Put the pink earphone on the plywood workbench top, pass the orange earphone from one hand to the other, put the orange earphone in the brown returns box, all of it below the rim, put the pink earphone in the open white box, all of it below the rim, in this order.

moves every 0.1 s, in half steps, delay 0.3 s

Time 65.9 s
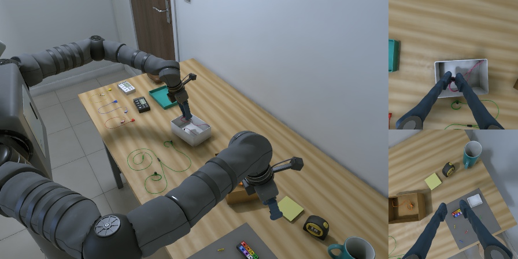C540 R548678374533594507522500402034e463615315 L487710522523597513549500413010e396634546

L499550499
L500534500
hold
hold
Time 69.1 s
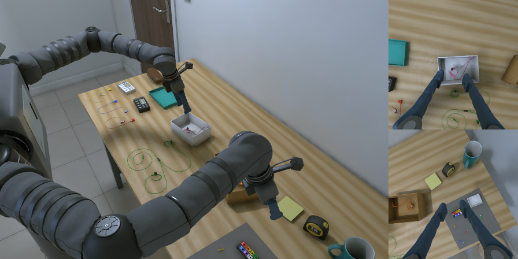C540 R548678374533594508522500402034e463615315 L484693519523596513549500413050e394626547

hold
hold
hold
hold
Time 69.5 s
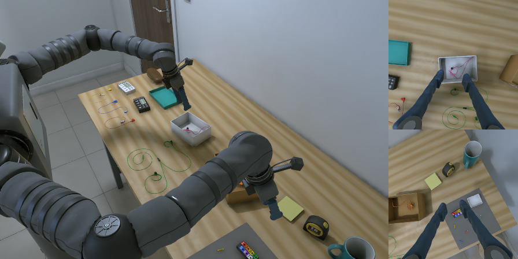C540 R548678374533594507522500402034e463615315 L484691519523597513549500413050e394624548

hold
hold
hold
hold
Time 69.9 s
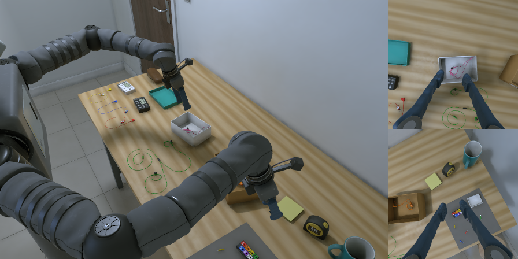C540 R548678374533594507522500402034e463615315 L484691519523597513549500413050e394624547

hold
hold
hold
hold
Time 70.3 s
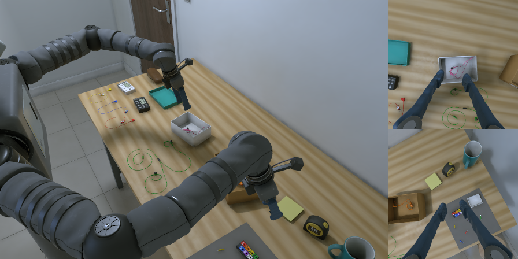C540 R548678374533594507522500402034e463615315 L484691519523597513549500413050e394624547

hold
hold
hold
hold
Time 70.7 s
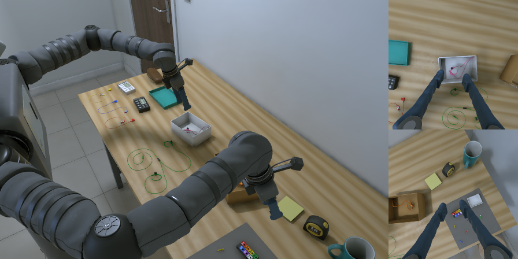C540 R548678374533594507522500402034e463615315 L484691519523597513549500413050e394624547

hold
hold
hold
hold
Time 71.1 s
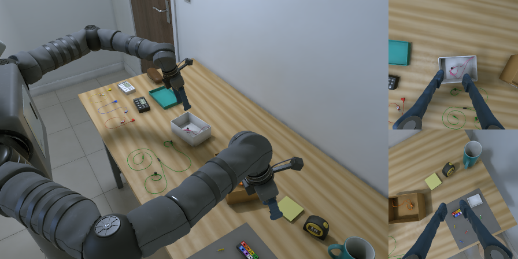C540 R548678374533594507522500402034e463615315 L484691519523597513549500413050e394624547

done
